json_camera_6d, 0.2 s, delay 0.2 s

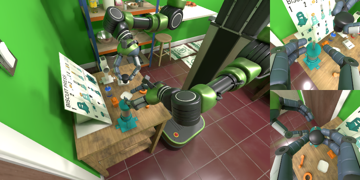R -37 -55 516, -8 99 7, -100 -8 5, 22, tips 0 -19 144, 12 22 146, -12 19 146. L -16 26 509, -79 13 60, 35 -71 62, 37, tips 0 28 145, 12 -27 146, -12 -27 146. Base. Camera 662, 1 -66 -76
{"right": {"position": [-0.037, -0.055, 0.516], "rotation": [-0.054, 0.070, -0.996, -0.996, -0.080, 0.048], "gripper": 0.022, "thumb": [0.000, -0.019, 0.144], "index": [0.012, 0.022, 0.146], "middle": [-0.012, 0.019, 0.146]}, "left": {"position": [-0.016, 0.026, 0.509], "rotation": [-0.500, -0.696, -0.515, 0.348, -0.706, 0.616], "gripper": 0.037, "thumb": [0.000, 0.028, 0.145], "index": [0.012, -0.027, 0.146], "middle": [-0.012, -0.027, 0.146]}, "base": [0.000, 0.000, 0.000]}

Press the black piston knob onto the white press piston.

{"right": {"position": [-0.036, -0.054, 0.515], "rotation": [-0.053, 0.070, -0.996, -0.996, -0.077, 0.048], "gripper": 0.008, "thumb": [0.000, 0.013, 0.127], "index": [0.012, -0.012, 0.130], "middle": [-0.012, -0.009, 0.133]}, "left": {"position": [-0.016, 0.026, 0.509], "rotation": [-0.500, -0.696, -0.515, 0.348, -0.706, 0.616], "gripper": 0.038, "thumb": [0.000, 0.028, 0.145], "index": [0.012, -0.027, 0.146], "middle": [-0.012, -0.027, 0.146]}, "base": [0.000, 0.000, 0.000]}
